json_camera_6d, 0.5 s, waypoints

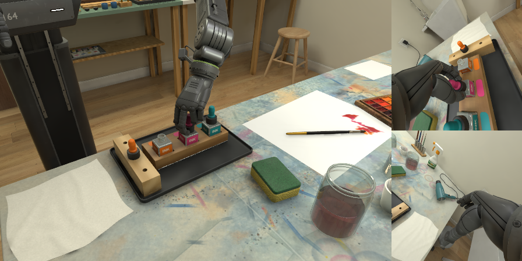R -251 -124 343, 0 82 58, 63 44 -63, 81, tips 13 -10 103, 18 89 104, 3 90 105, -11 90 102, -24 88 86. L -16 -11 650, 2 81 59, 49 -52 70, 24, tips 13 -21 104, 21 -58 105, 5 -58 105, -8 -34 48, -19 -34 43. Base. Camera 442, -1 -82 -57
{"right": {"position": [-0.251, -0.124, 0.343], "rotation": [0.774, -0.367, 0.516, 0.633, 0.444, -0.634], "gripper": 0.081, "thumb": [0.013, -0.010, 0.103], "index": [0.018, 0.089, 0.104], "middle": [0.003, 0.090, 0.105], "ring": [-0.011, 0.090, 0.102], "little": [-0.024, 0.088, 0.086]}, "left": {"position": [-0.016, -0.011, 0.650], "rotation": [-0.869, -0.276, 0.410, 0.494, -0.522, 0.696], "gripper": 0.024, "thumb": [0.013, -0.021, 0.104], "index": [0.021, -0.058, 0.105], "middle": [0.005, -0.058, 0.105], "ring": [-0.008, -0.034, 0.048], "little": [-0.019, -0.034, 0.043]}, "base": [0.000, 0.000, 0.000]}

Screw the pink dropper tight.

{"right": {"position": [-0.251, -0.124, 0.343], "rotation": [0.774, -0.367, 0.516, 0.633, 0.443, -0.635], "gripper": 0.081, "thumb": [0.013, -0.010, 0.103], "index": [0.018, 0.089, 0.104], "middle": [0.003, 0.090, 0.105], "ring": [-0.011, 0.090, 0.102], "little": [-0.024, 0.088, 0.086]}, "left": {"position": [-0.019, -0.013, 0.648], "rotation": [-0.902, 0.251, -0.352, -0.432, -0.519, 0.737], "gripper": 0.036, "thumb": [0.013, -0.015, 0.104], "index": [0.020, -0.064, 0.105], "middle": [0.005, -0.064, 0.105], "ring": [-0.008, -0.034, 0.052], "little": [-0.018, -0.033, 0.047]}, "base": [0.000, 0.000, 0.000]}
